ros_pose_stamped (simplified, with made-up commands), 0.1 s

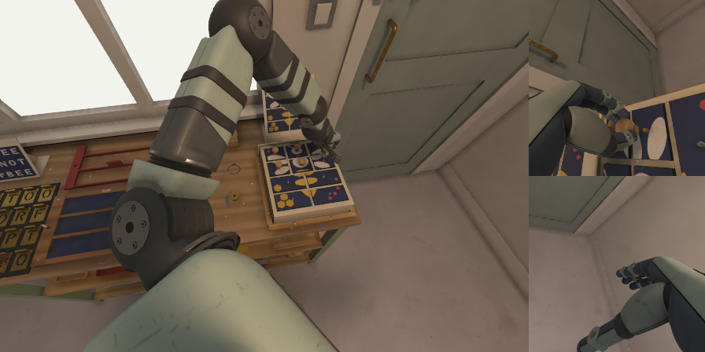R 430 -358 358, 0 0 -100, 100 0 0, 81, tips 13 -10 103, 18 89 104, 3 90 105, -11 90 102. L 559 239 127, -1 2 -100, -100 0 1, 15, tips 13 -26 104, 19 -52 104, 5 -55 105, -8 -36 46. Base. Head 47 58. Camera 102 49 715, 36 38 -85, 73 -69 0
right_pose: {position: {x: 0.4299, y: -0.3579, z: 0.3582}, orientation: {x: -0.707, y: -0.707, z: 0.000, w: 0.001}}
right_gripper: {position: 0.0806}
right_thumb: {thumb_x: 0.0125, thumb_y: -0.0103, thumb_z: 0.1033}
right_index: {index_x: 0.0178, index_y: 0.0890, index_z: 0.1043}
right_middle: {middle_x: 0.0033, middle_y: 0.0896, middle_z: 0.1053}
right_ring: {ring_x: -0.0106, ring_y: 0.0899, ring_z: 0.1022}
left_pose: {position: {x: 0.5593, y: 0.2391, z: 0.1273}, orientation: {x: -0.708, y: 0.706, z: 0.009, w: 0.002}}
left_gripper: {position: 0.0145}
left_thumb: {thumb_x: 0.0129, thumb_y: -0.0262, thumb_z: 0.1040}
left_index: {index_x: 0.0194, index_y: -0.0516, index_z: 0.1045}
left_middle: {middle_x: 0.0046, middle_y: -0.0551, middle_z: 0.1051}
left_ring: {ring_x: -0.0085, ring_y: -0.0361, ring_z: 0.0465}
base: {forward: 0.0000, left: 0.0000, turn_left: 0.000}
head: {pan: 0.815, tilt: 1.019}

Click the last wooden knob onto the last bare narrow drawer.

right_pose: {position: {x: 0.4299, y: -0.3571, z: 0.3586}, orientation: {x: -0.707, y: -0.707, z: 0.000, w: 0.001}}
left_pose: {position: {x: 0.5606, y: 0.2362, z: 0.1235}, orientation: {x: -0.708, y: 0.707, z: 0.007, w: 0.002}}
left_gripper: {position: 0.0000}
left_thumb: {thumb_x: 0.0137, thumb_y: -0.0367, thumb_z: 0.1007}
left_index: {index_x: 0.0187, index_y: -0.0483, index_z: 0.1034}
left_middle: {middle_x: 0.0046, middle_y: -0.0472, middle_z: 0.1022}
left_ring: {ring_x: -0.0085, ring_y: -0.0362, ring_z: 0.0464}
base: {forward: 0.0000, left: 0.0001, turn_left: 0.000}
head: {pan: 0.814, tilt: 1.018}
